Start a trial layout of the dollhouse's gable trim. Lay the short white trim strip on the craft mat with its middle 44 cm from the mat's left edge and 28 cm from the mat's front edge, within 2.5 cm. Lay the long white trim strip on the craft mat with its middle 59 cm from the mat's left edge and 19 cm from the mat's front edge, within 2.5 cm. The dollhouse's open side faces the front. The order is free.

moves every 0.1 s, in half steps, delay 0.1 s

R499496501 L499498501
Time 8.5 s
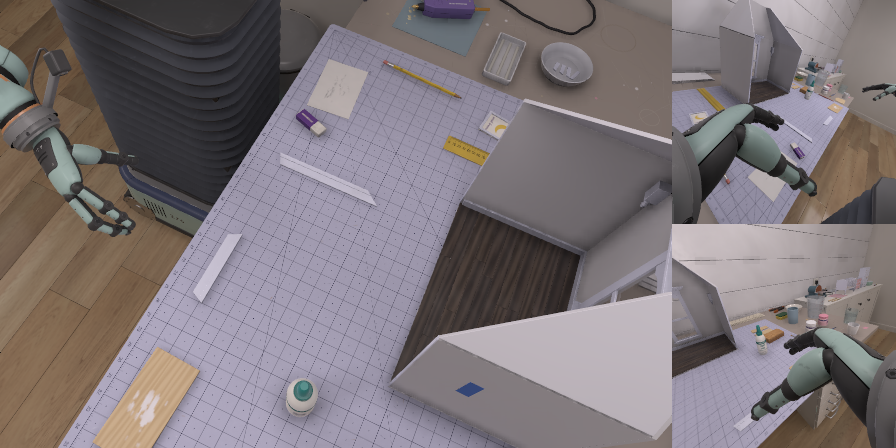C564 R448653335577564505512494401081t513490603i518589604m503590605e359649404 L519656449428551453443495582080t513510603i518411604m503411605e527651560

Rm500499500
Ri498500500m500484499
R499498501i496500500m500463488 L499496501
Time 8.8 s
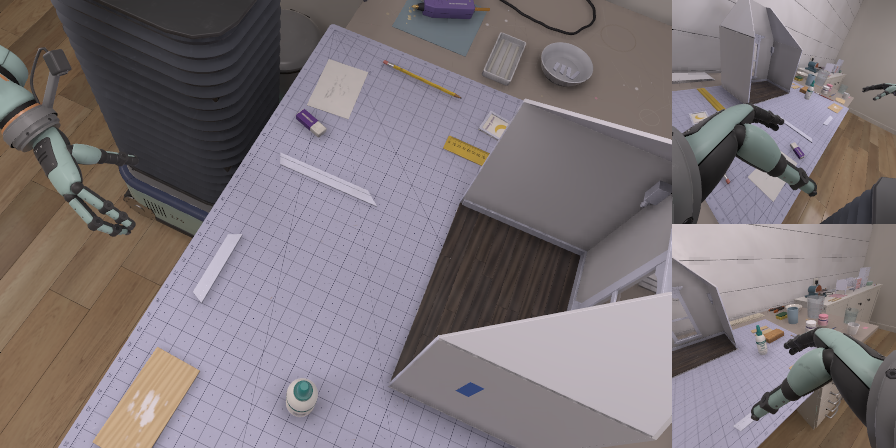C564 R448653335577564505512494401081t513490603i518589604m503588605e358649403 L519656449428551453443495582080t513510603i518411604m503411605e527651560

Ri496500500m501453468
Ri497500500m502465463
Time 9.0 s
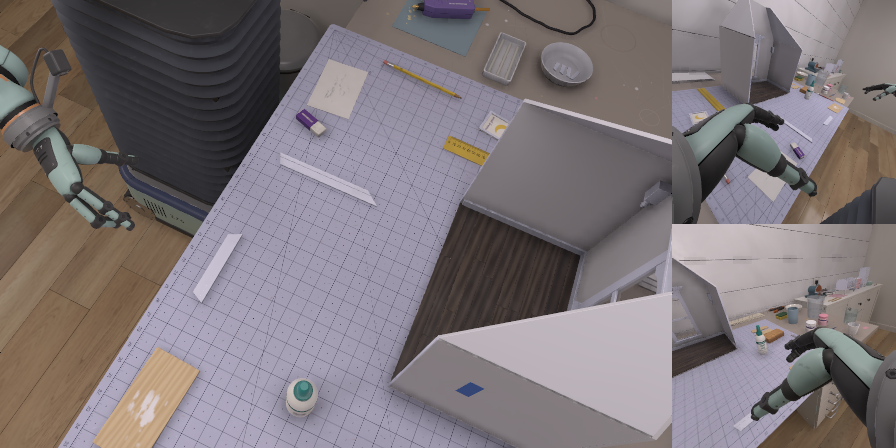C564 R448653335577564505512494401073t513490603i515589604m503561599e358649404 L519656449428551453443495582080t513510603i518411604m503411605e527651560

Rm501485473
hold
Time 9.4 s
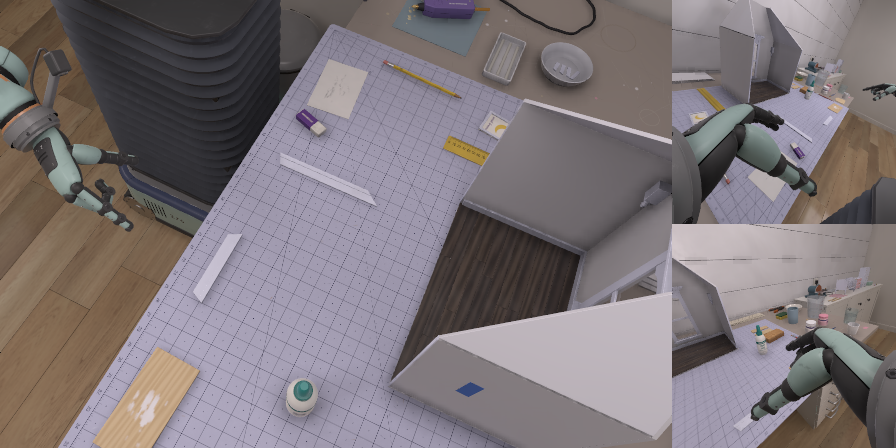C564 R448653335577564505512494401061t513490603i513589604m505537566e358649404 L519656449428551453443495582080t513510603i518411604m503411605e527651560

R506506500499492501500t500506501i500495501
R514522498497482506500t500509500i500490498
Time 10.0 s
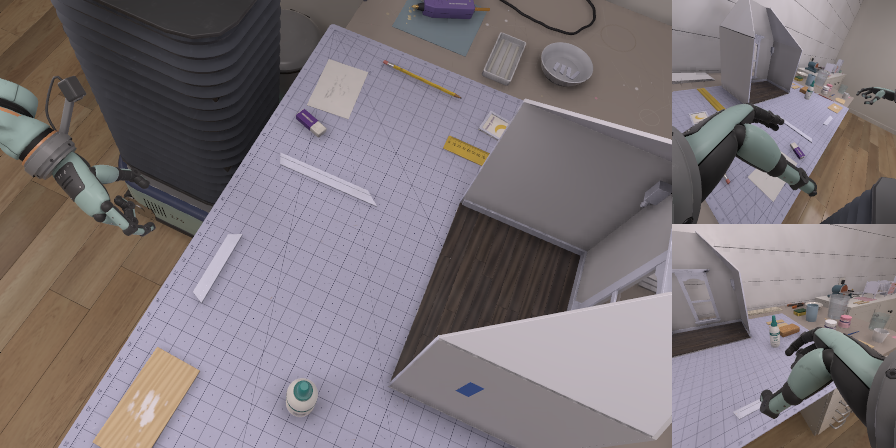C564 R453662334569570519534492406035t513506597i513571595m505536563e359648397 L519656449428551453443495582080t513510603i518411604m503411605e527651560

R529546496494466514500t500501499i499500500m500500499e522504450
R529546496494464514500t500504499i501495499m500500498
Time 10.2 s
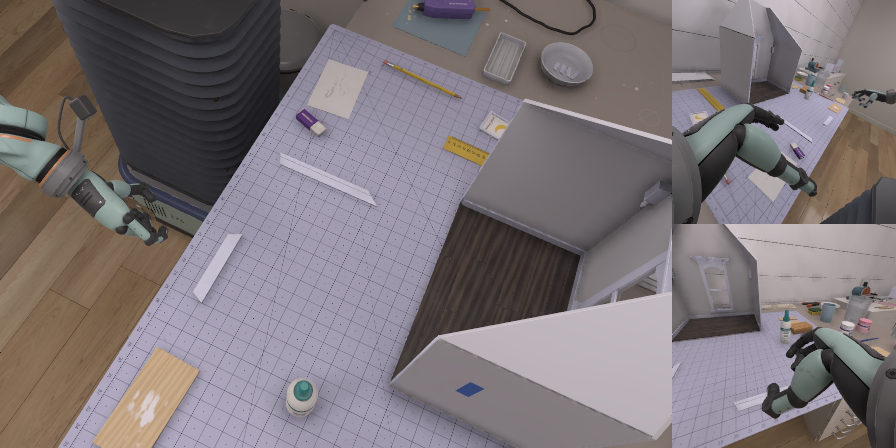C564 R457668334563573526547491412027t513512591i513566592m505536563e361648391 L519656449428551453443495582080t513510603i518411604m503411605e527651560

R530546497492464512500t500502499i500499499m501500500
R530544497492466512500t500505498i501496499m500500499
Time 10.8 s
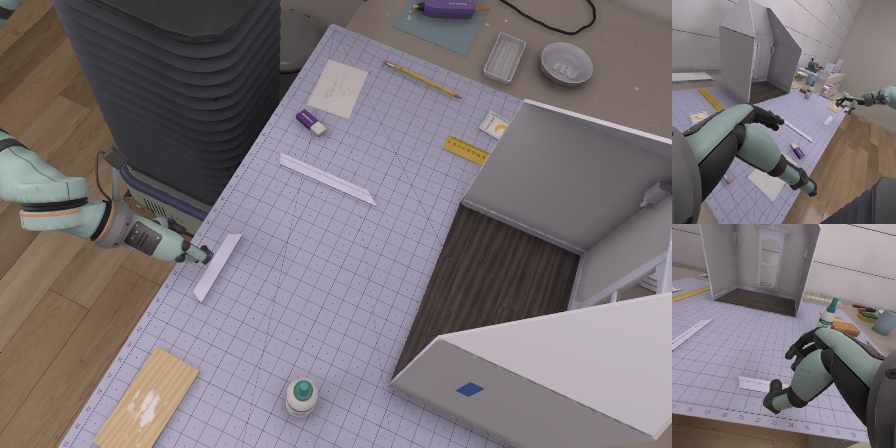C564 R466685333537583541579494439022t513515590i514562591m505536562e372650375 L519656449428551453443495582080t513510603i518411604m503411605e527651560

R523542498494468511500t501500500i500502500
R518538499494472511500m500500501
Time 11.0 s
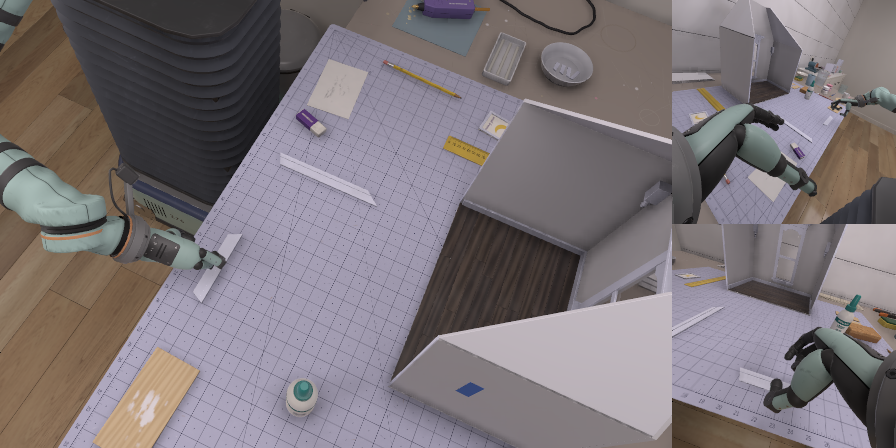C564 R469691333528586543587497450021t513515590i514561591m505537562e377651370 L519656449428551453443495582080t513510603i518411604m503411605e527651560

R511524501495482507500
R503506500
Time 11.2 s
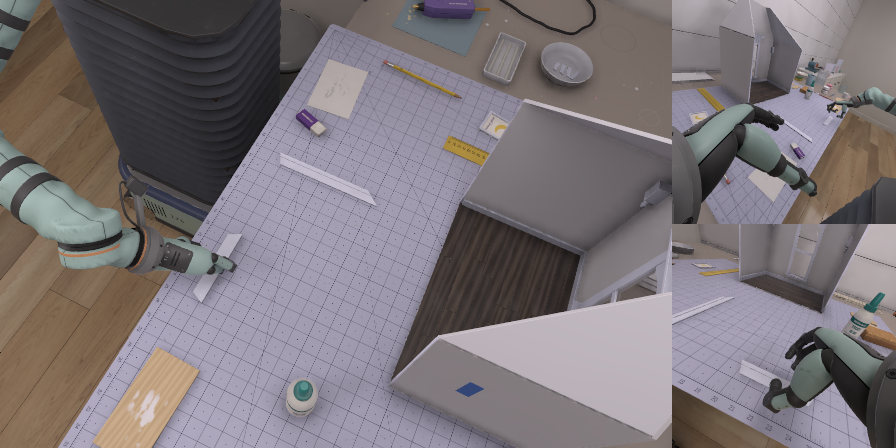C564 R470695332521587544591499459022t514515590i514563591m505537562e381652366 L519656449428551453443495582080t513510603i518411604m503411605e527651560

hold
hold
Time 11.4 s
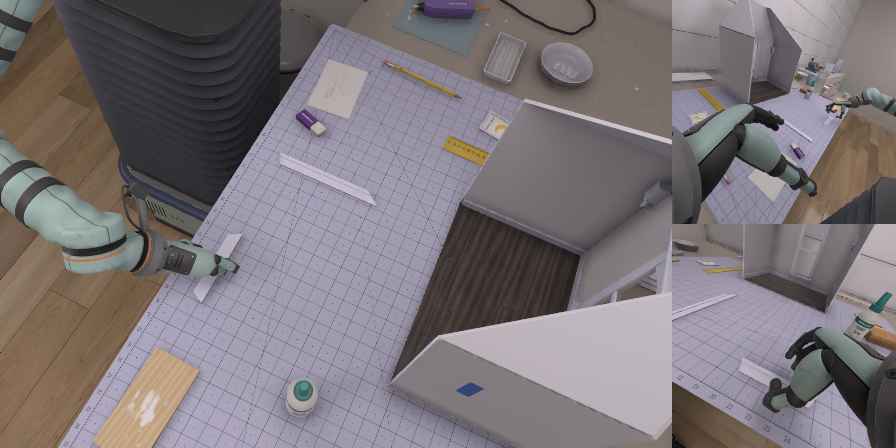C564 R470696332520588544592499461022t514515590i514563591m505537563e382652365 L519656449428551453443495582080t513510603i518411604m503411605e527651560

hold
hold
R500496503
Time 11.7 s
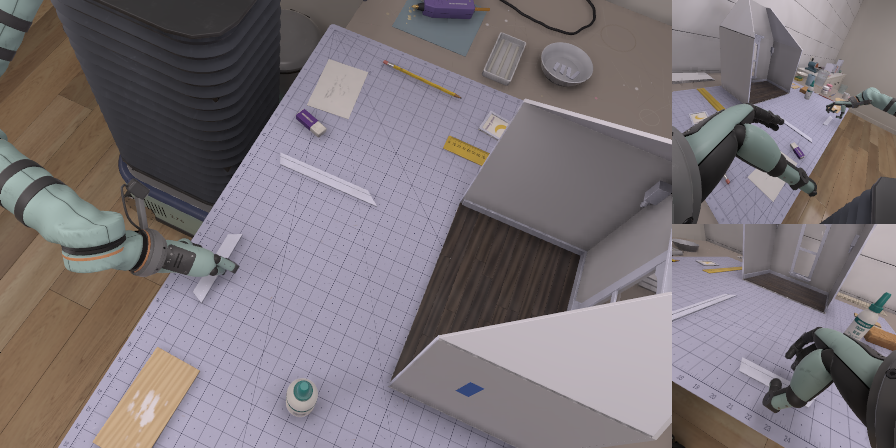C564 R470696332520588544592499460022t514515590i514563591m505537563e382652365 L519656449428551453443495582080t513510603i518411604m503411605e527651560

R498494504
hold
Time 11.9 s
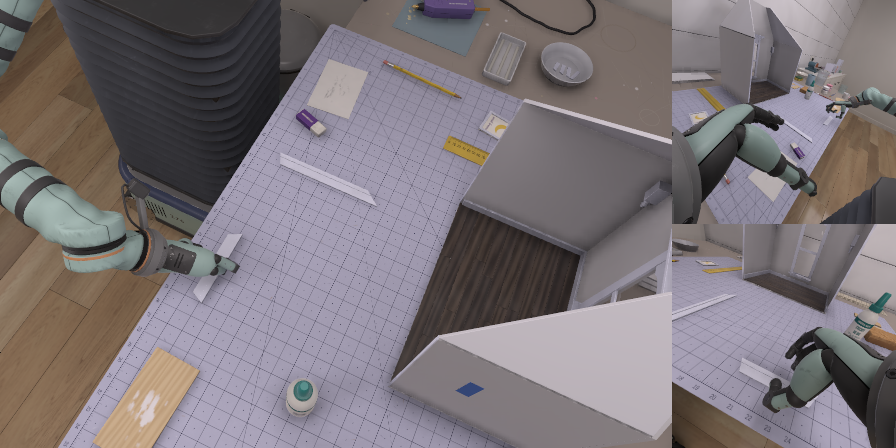C564 R470696333520588544592499460022t514515590i514563591m505537563e382652365 L519656449428551453443495582080t513510603i518411604m503411605e527651560

hold
R500500503e504508502
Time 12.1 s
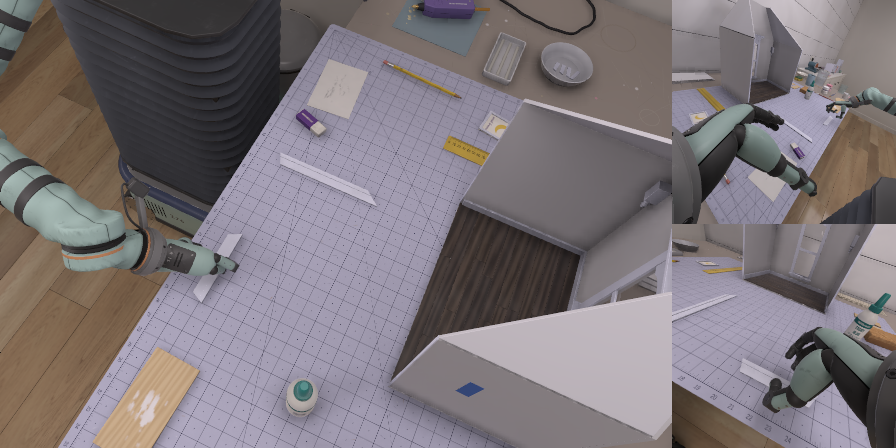C564 R470696333520588544592499460022t514515590i514563591m505537563e382652365 L519656449428551453443495582080t513510603i518411604m503411605e527651560

R500514503500500503500e508514503
R503528503
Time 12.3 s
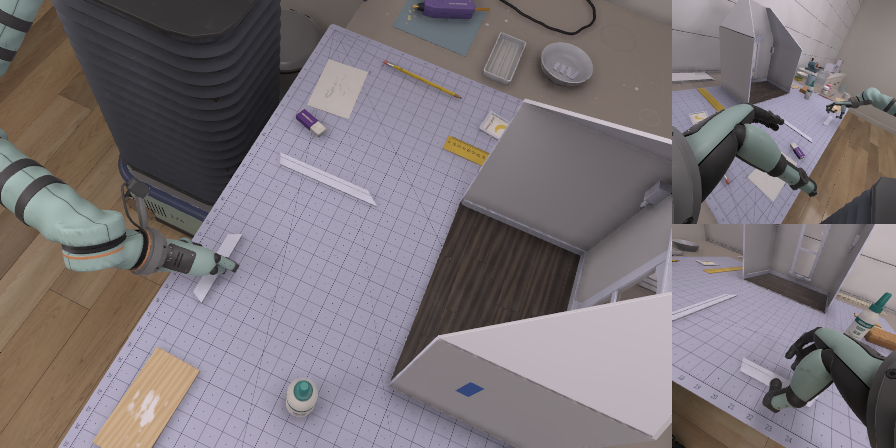C564 R470696333519588544592500460022t514515590i514563591m505537563e382653366 L519656449428551453443495582080t513510603i518411604m503411605e527651560

R503536503
R500536503
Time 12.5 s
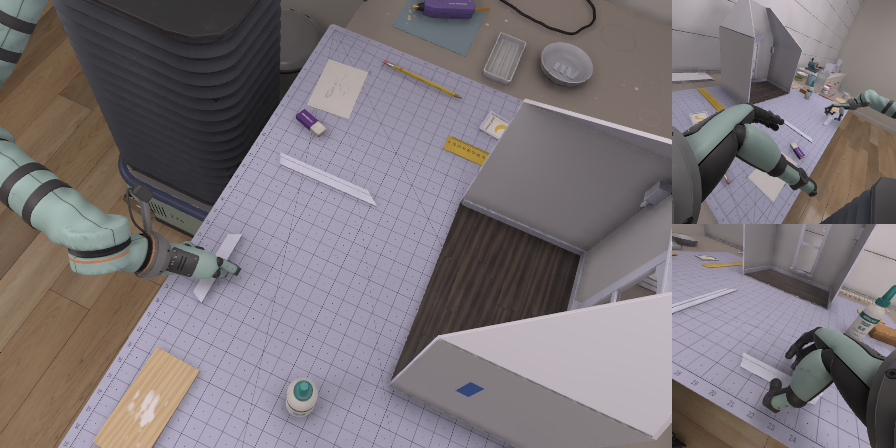C564 R471700333519588544592500460022t514515590i514563591m505537563e383655366 L519656449428551453443495582080t513510603i518411604m503411605e527651560

R499528501
R499516501
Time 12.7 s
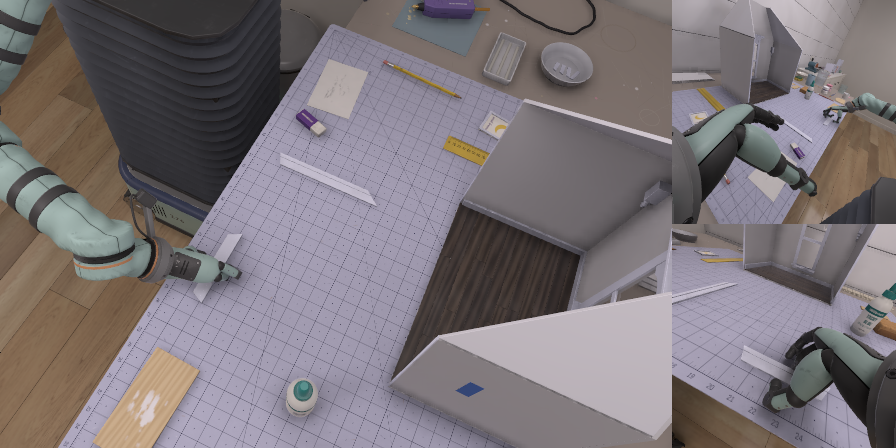C564 R471705333519588544592500460022t514515590i514563591m505537563e385657367 L519656449428551453443495582080t513510603i518411604m503411605e527651560

R500506503
hold
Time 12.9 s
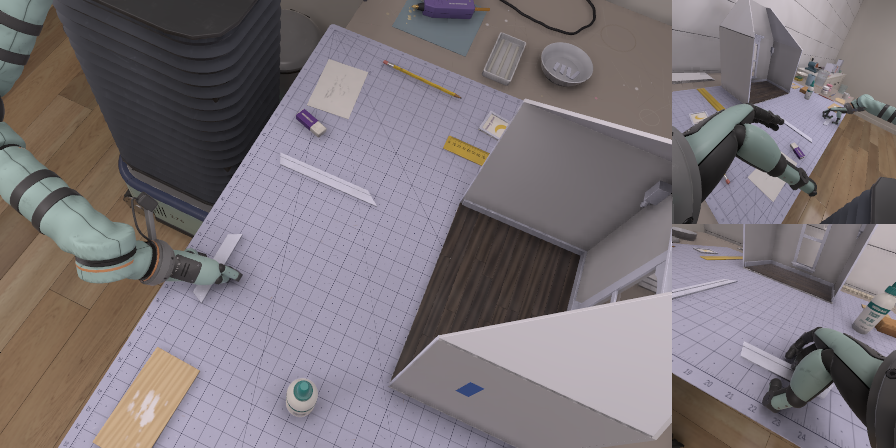C564 R471706333519588544592500460022t514515590i514563591m505537563e386658368 L519655449428551453443495582080t513510603i518411604m503411605e527651560

Rt499500501i499500501
R499502501
Rt500502501i500498501
Rt500505500i500496501
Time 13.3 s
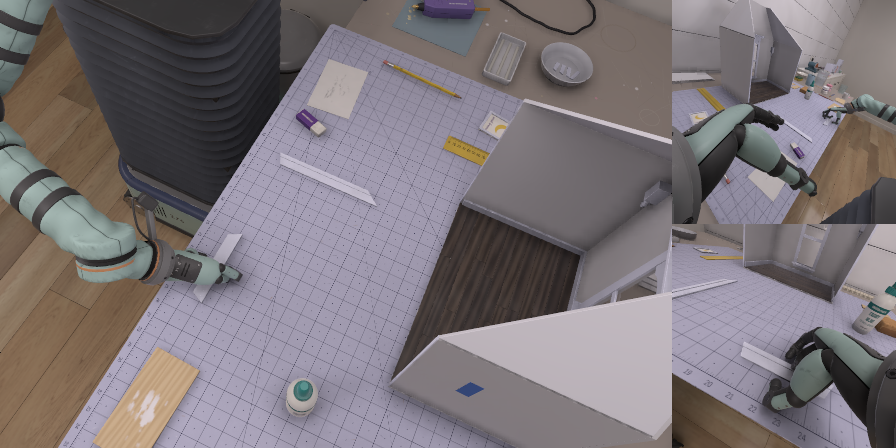C564 R471706333519588544592500460022t514515590i514563591m505537563e386658368 L519656449428551453443495582080t513510603i518411604m503411605e527651560

hold
Ri501495500
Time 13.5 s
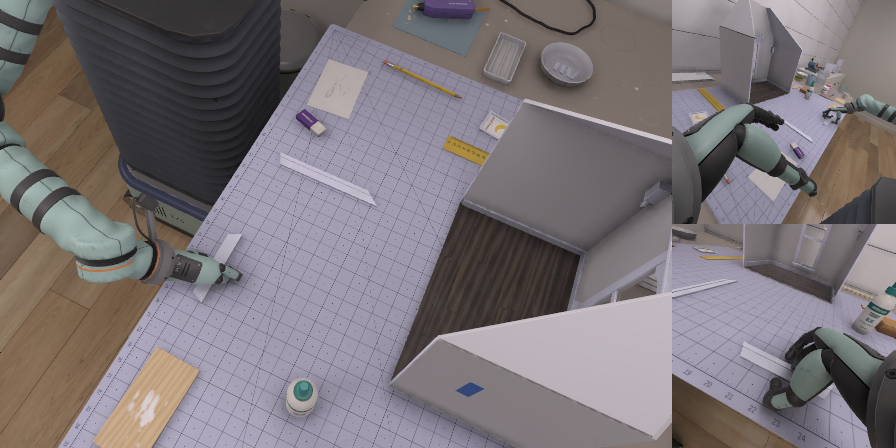C564 R471706333519588544592500460019t514517590i514561591m505537563e386658368 L519656449428551453443495582080t513510603i518411604m503411605e527651560

Rt500503500
Ri500496500
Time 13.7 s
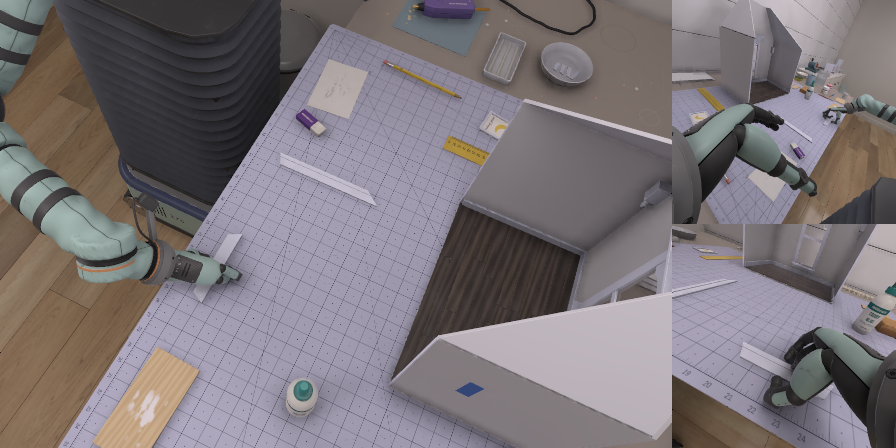C564 R471706333519588544592500460016t515519590i514559591m505537563e386658368 L519656449428551453443495582080t513510603i518411604m503411605e527651560

Ri500496501
Rt499503501i500496501
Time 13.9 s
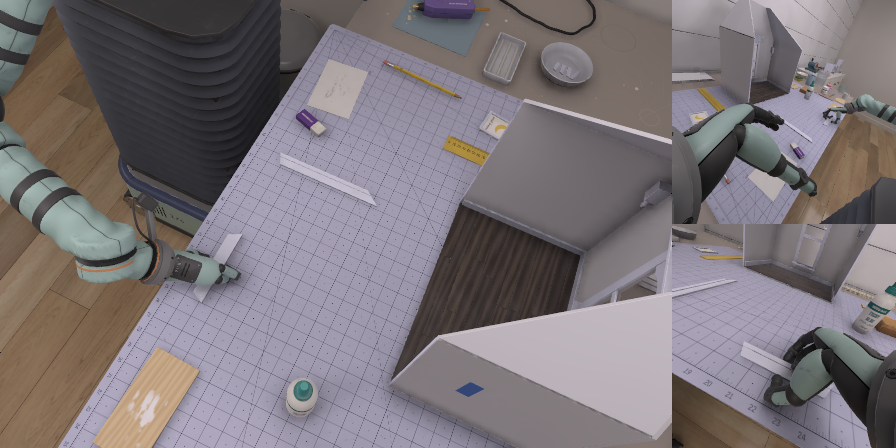C564 R471706333519588544592500460014t515520590i514557591m505537563e386658368 L519655449428551453443495582080t513510603i518411604m503411605e527651560

Rt499504501i500496501
Ri500495500
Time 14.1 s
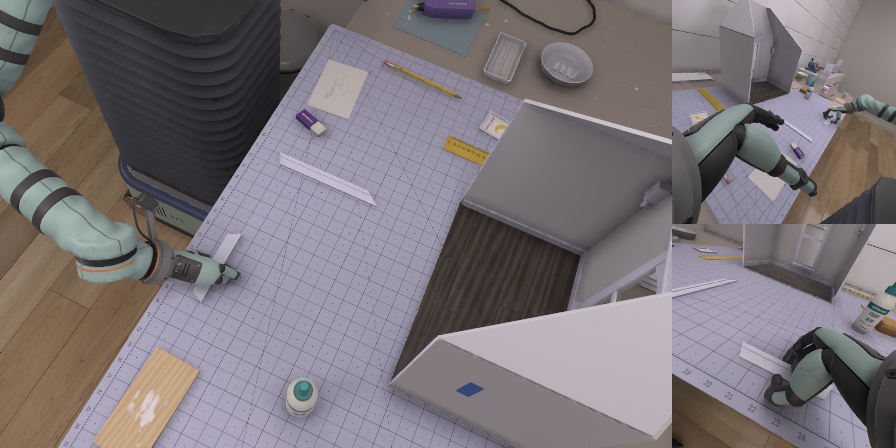C564 R471706333519588544592500460012t515521591i515555591m505537562e386658368 L519656449428551453443495582080t513510603i518411604m503411605e527651560

Rt500504500i501495500
Ri500499500
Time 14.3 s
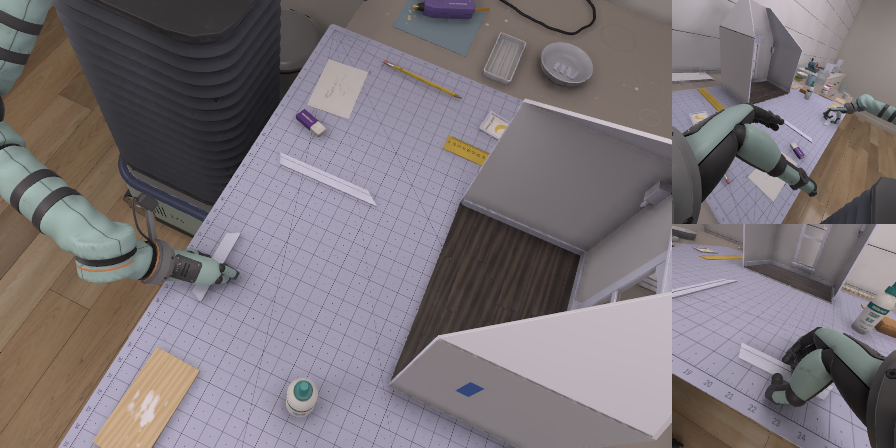C564 R471706333519588544592500460010t515522591i515553592m505537562e386658368 L519656449428551453443495582080t513510603i518411604m503411605e527651560

Rt499501499i500498499
Rt499504498i500496498m500500498
R500500503t499506498i501494498m500500497
R499494501
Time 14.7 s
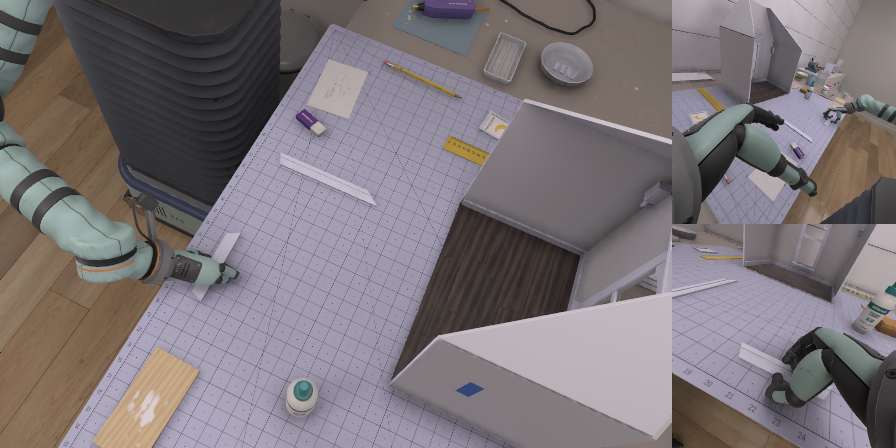C564 R471706333519588544592500460009t515523590i515553591m505537561e386658368 L519656449428551453443495582080t513510603i518411604m503411605e527651560

R499486501m500500497
R500476503t500504498i501495498
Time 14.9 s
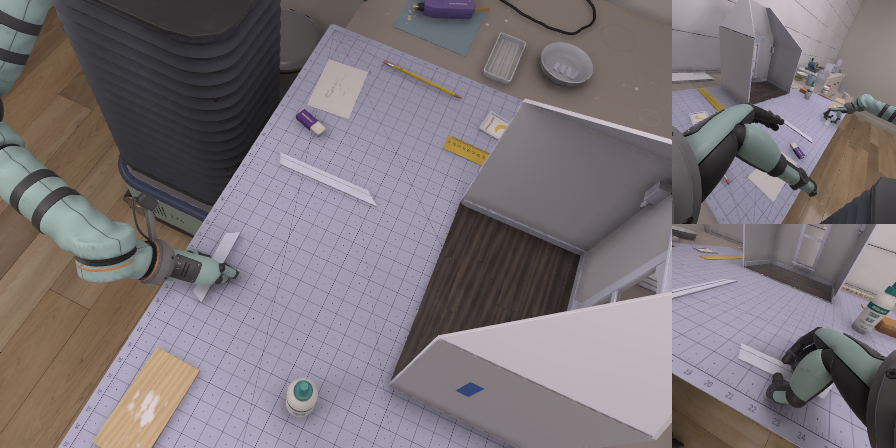C564 R471705333519588544592500460009t514523591i515553592m505537560e385658368 L519656449428551453443495582080t513510603i518411604m503411605e527652560

R498470504t500502498i500497498m500500497
R497468503500502500500
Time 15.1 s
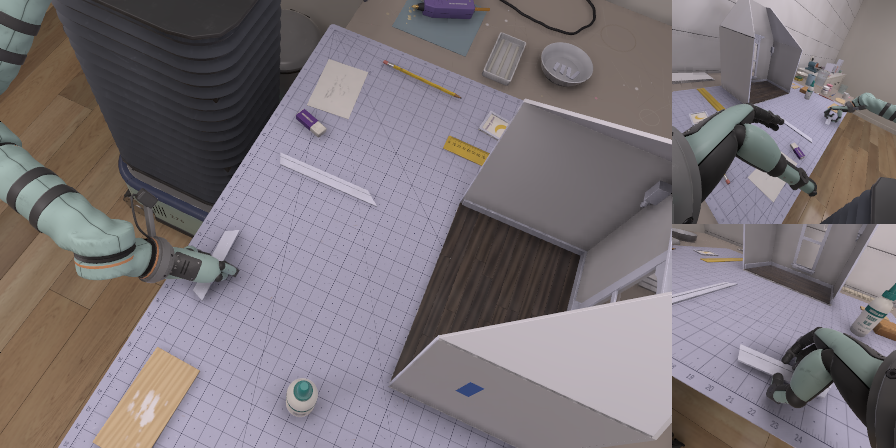C564 R471703333518588544592500460009t514523591i515553592m505537558e385657367 L519656449428551453443495582080t513510603i518411604m503411605e527651560

R499470501t500501499m500500498
R499482501
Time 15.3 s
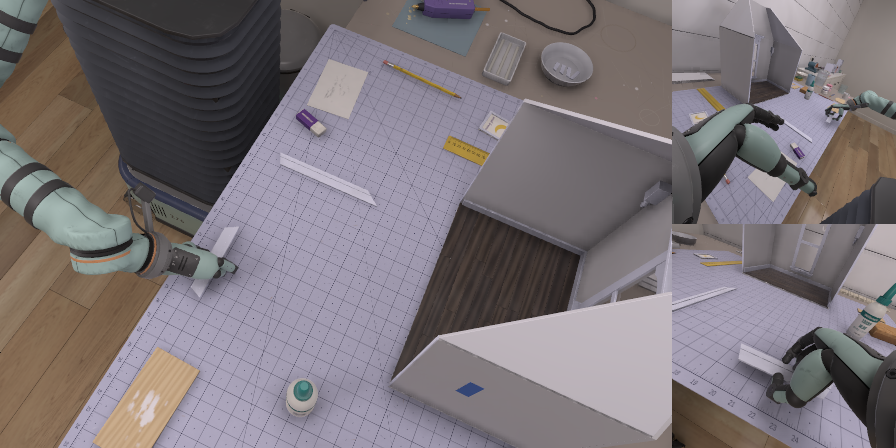C564 R471700333519588544591501459009t514523591i515553592m505537556e384655367 L519655449428551453443495582080t513510603i518411604m503411605e527651560

hold
hold
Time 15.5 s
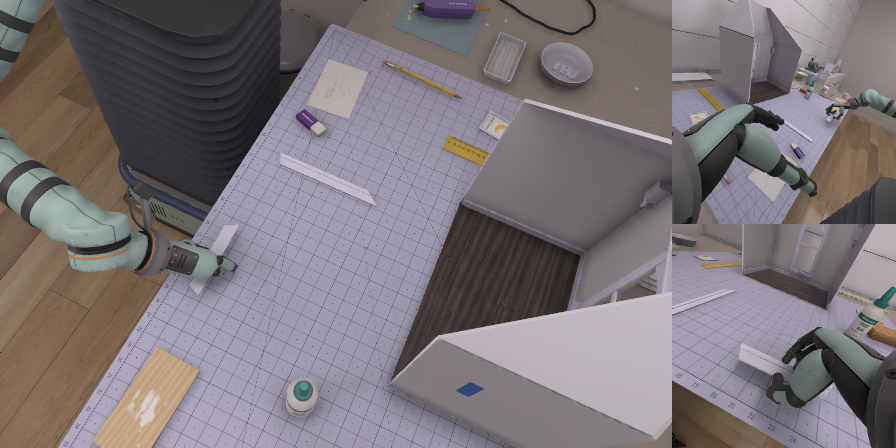C564 R471698333519588544591501460009t515523591i515553591m505537556e383654366 L519656449428551453443495582080t513510603i518411604m503411605e527651560

R518494505
R541490509
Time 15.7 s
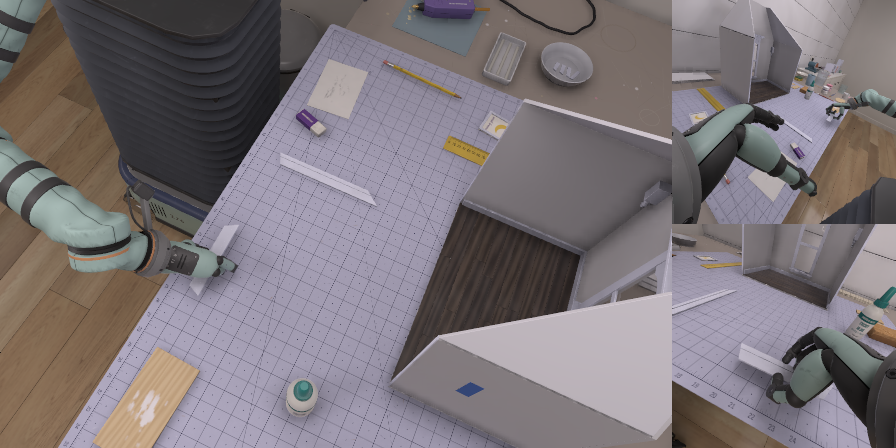C564 R471698333519588544591501459009t515523591i515553591m505537556e383654366 L519656449428551453443495582080t513510603i518411604m503411605e527651560

R565486512
R586484514e558514472
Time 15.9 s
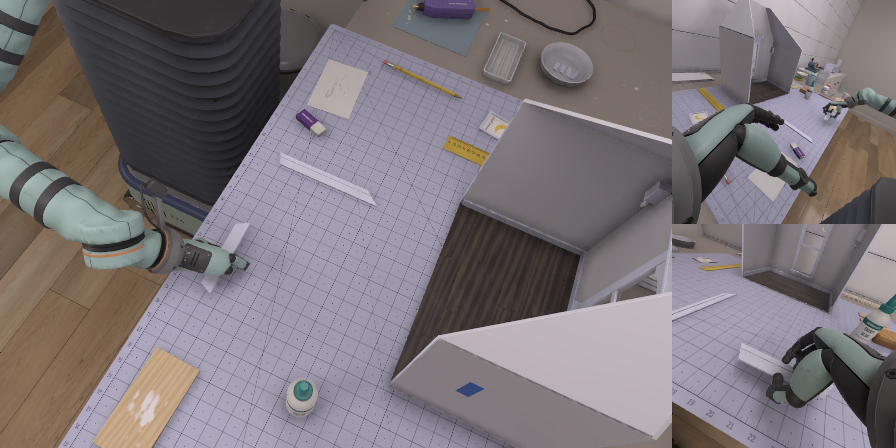C564 R477698334519588544591501460009t515523591i515553591m505537556e385654364 L519655449428551453443495582080t513510603i518411604m503411605e527651560

R597488517t500502499e572518472
R600490518e579518474
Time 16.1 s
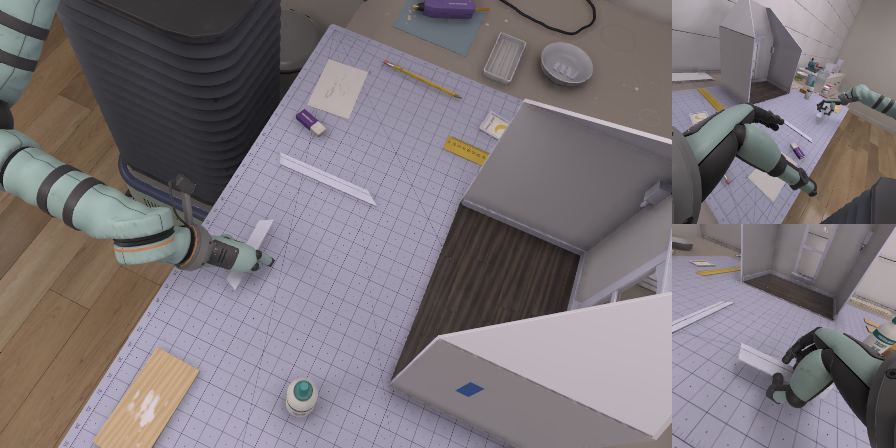C564 R487696336518588544592501460009t515523591i515553591m505537556e392656361 L519656449428551453443495582080t513510603i518411604m503411605e527651560

R601492519t501503498i501496498m500501499
R601496519t501504498i501495498m500501498
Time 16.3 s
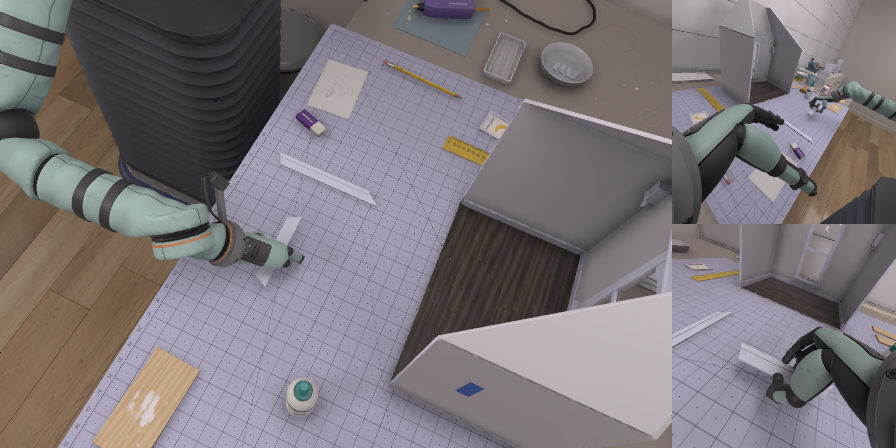C564 R499696337518588544592501460009t515523591i515553591m505537556e400657358 L519656449428551453443495582080t513510603i518411604m503411605e527651560

R601496516
R600498518t500505498i501494498m500500498
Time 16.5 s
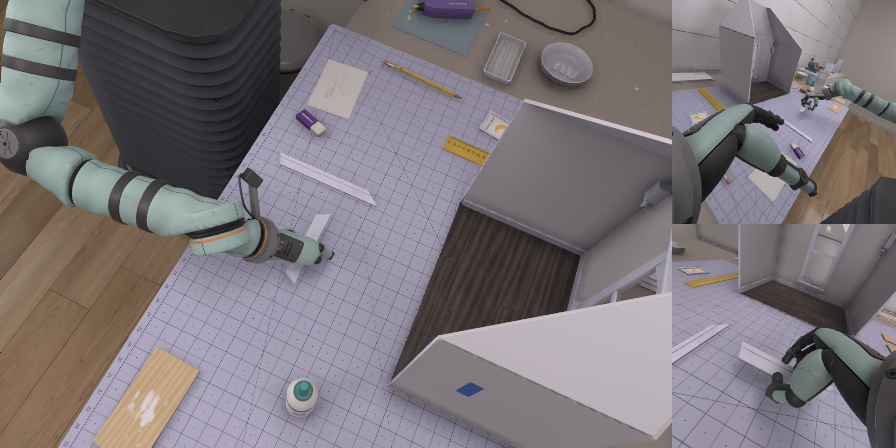C564 R510696339518588544592501460010t515523591i515553591m505538554e410659356 L519656449428551453443495582080t513510603i518411604m503411605e527651560

R598508519
R593520519t500505497
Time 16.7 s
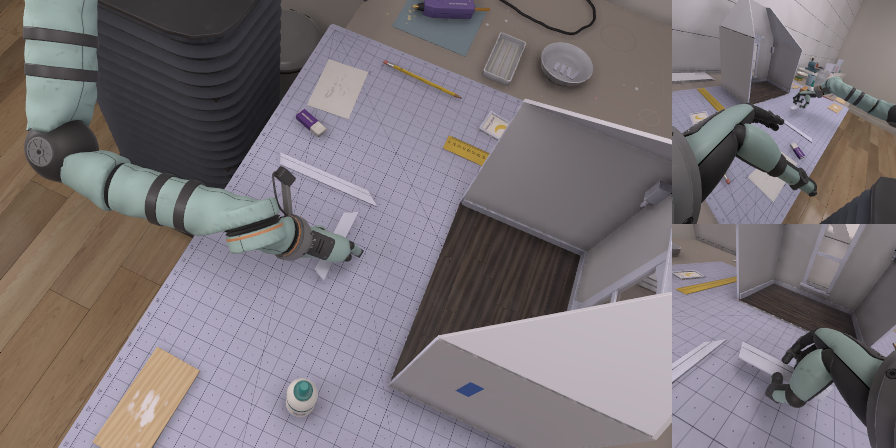C564 R521696341518588544592501460010t515523591i515553592m505538553e420660355 L519656449428551453443495582080t513510603i518411604m503411605e527651560

R569530513
R542538508
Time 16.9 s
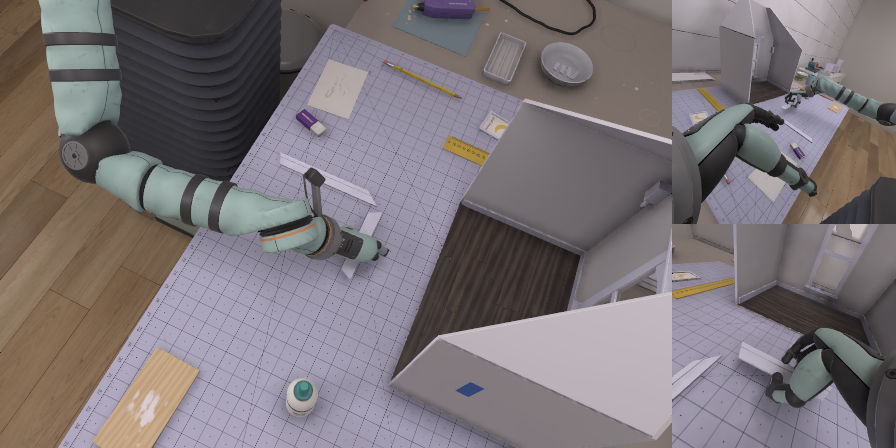C564 R531699343518588544592501460009t515523591i515553592m505537553e430662356 L519656449428551453443495582080t513510603i518411604m503411605e527651560

R521532505
R508518503
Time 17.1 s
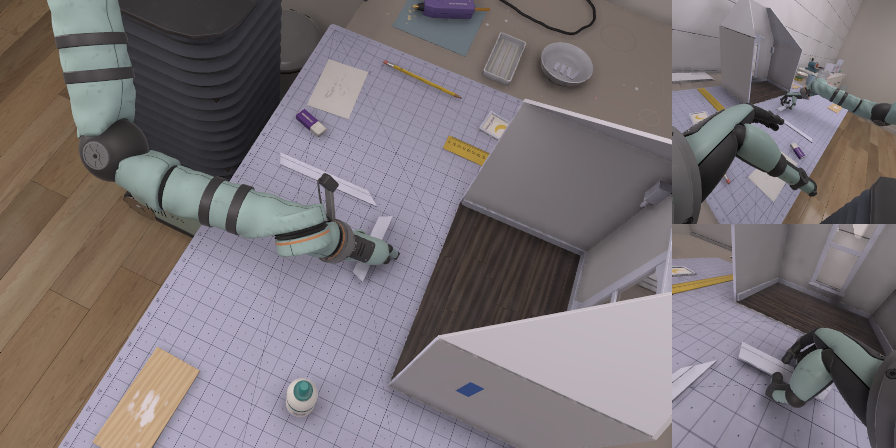C564 R535704343518588544592501460009t515523591i515553592m505537553e436663358 L519656449428551453443495582080t513510603i518411604m503411605e527651560

R501508501t500504498i501495498
Rt499502498i500497498
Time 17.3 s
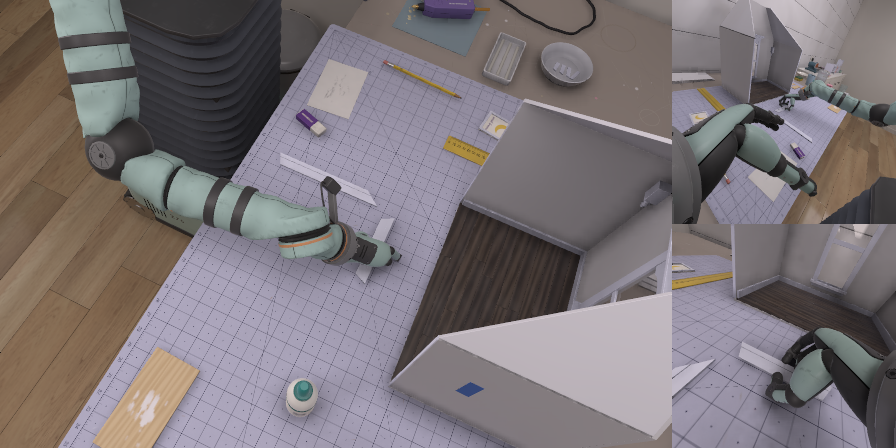C564 R536706343519588544592501460009t515523591i515553592m505537553e437664359 L519656449428551453443495582080t513510603i518411604m503411605e527651560

Rt499501499i500497499m500500501
Rm500500502
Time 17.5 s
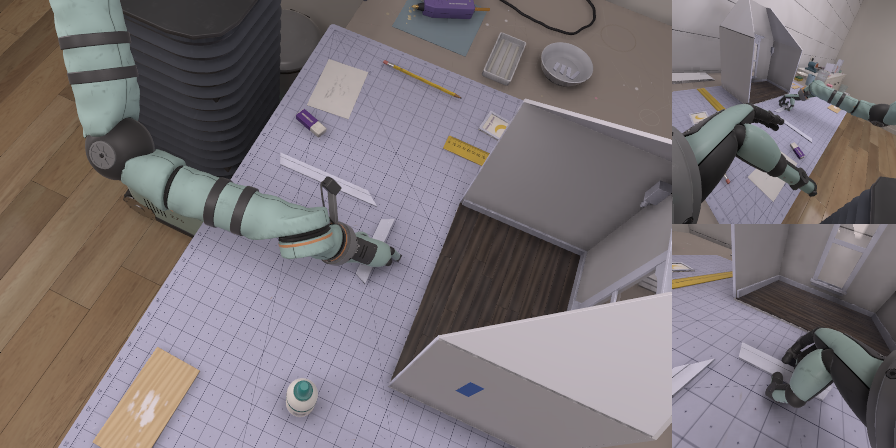C564 R536706344519588544591501460009t515523591i515553592m505537553e438664359 L519656449428551453443495582080t513510603i518411604m503411605e527651560

Ri500498499
Ri500499500m500500499
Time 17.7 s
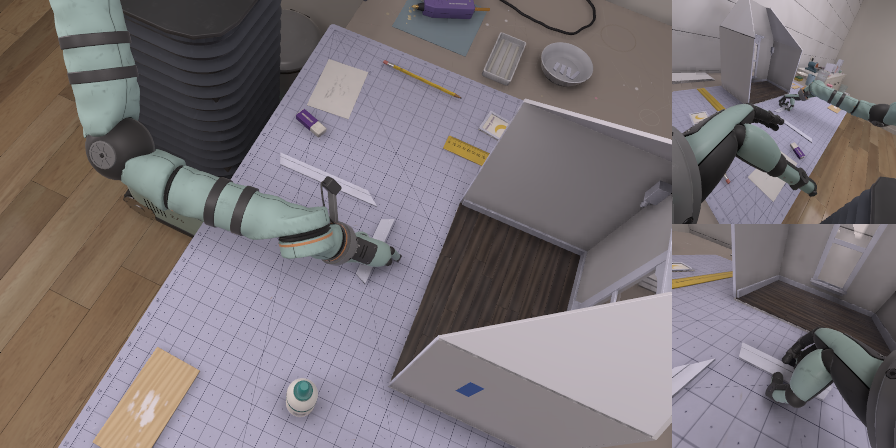C564 R536706344519588544591501460010t515523591i515553592m505537554e438664359 L519656449428551453443495582080t513510603i518411604m503411605e527651560

R499494501t500499500i500501500
R499488501t500498500
R499480501t500497500i500502500
